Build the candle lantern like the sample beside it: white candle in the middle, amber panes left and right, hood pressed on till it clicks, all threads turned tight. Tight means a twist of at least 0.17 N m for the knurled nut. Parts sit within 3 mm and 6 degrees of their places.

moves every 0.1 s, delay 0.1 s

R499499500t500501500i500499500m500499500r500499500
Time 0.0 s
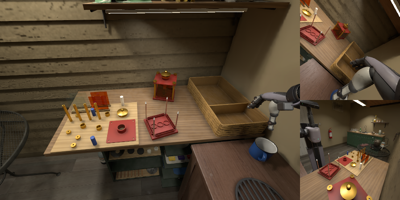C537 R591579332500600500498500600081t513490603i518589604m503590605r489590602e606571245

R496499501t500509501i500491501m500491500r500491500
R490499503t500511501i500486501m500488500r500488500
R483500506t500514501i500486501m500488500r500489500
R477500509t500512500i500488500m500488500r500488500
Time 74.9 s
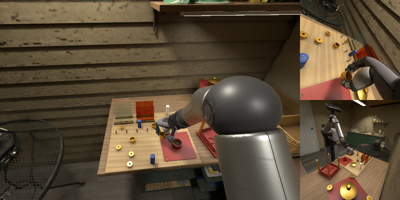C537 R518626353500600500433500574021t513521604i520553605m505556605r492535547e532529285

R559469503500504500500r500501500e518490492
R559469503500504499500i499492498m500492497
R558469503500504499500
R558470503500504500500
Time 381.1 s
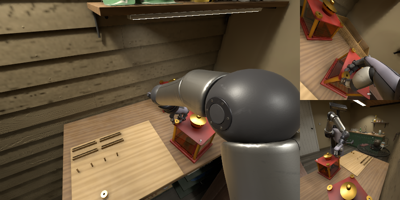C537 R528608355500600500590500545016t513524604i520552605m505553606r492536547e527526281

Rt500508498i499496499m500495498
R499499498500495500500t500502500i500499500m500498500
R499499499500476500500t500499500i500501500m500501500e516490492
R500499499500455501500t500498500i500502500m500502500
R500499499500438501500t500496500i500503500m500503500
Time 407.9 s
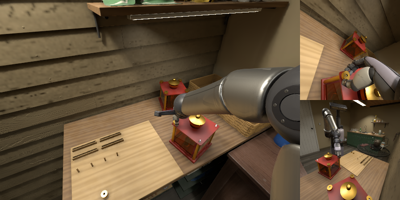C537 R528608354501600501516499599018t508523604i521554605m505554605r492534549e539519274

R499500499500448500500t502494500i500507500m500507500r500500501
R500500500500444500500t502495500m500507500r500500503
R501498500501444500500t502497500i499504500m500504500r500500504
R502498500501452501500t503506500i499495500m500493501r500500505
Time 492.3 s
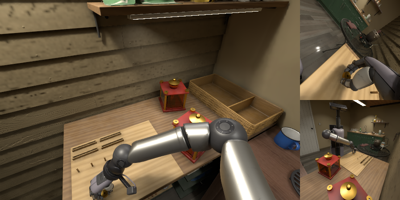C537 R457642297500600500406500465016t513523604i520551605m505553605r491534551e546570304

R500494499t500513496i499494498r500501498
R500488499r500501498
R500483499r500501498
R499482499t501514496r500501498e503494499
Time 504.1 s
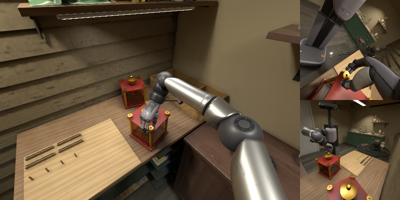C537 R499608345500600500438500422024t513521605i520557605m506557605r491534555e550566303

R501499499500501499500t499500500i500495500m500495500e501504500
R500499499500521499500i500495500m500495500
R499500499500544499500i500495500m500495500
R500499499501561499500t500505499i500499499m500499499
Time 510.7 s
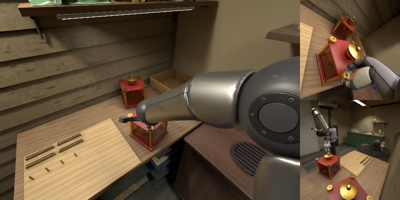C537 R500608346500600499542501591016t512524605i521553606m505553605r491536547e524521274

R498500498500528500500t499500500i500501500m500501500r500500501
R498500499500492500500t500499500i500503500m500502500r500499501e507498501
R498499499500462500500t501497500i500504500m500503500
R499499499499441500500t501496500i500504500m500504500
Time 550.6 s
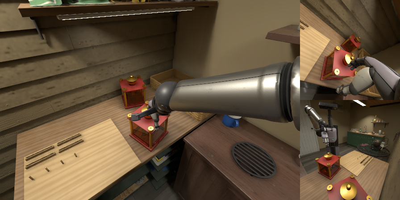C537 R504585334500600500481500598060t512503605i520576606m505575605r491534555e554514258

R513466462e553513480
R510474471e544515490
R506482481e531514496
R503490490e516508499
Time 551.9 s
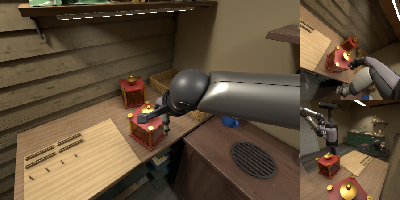C537 R508575322500600500481500598061t512502604i520576606m505575605r491534555e571519252

hold
hold
hold
hold
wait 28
done
